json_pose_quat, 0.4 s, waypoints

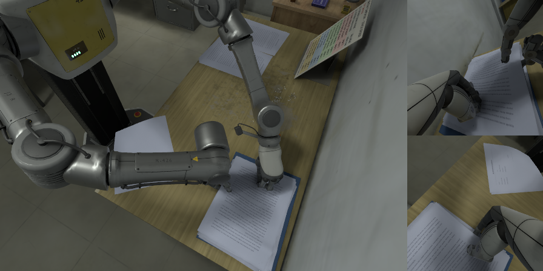R 738 -89 56, 67 9 -74, -73 -10 -67, 10, tips 16 32 134, 17 69 135, 7 47 80, -11 43 71. L 822 16 25, 4 -4 -100, -71 70 -5, 0, tips 18 -47 131, 25 -58 134, 7 -57 133, -10 -44 68. Base. Camera 829 -322 761, -30 43 -85, 82 57 0
{"right": {"position": [0.738, -0.089, 0.056], "rotation": [0.270, -0.703, 0.613, -0.238], "gripper": 0.010, "thumb": [0.016, 0.032, 0.134], "index": [0.017, 0.069, 0.135], "middle": [0.007, 0.047, 0.080], "ring": [-0.011, 0.043, 0.071]}, "left": {"position": [0.822, 0.016, 0.025], "rotation": [0.008, -0.384, 0.923, -0.026], "gripper": 0.000, "thumb": [0.018, -0.047, 0.131], "index": [0.025, -0.058, 0.134], "middle": [0.007, -0.057, 0.133], "ring": [-0.010, -0.044, 0.068]}, "base": [0.000, 0.000, 0.000]}

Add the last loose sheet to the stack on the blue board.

{"right": {"position": [0.698, -0.095, 0.067], "rotation": [0.242, -0.714, 0.621, -0.216], "gripper": 0.014, "thumb": [0.016, 0.030, 0.134], "index": [0.016, 0.072, 0.135]}, "left": {"position": [0.822, 0.015, 0.025], "gripper": 0.010, "thumb": [0.016, -0.037, 0.135], "index": [0.026, -0.065, 0.136], "middle": [0.007, -0.063, 0.136], "ring": [-0.010, -0.044, 0.071]}}
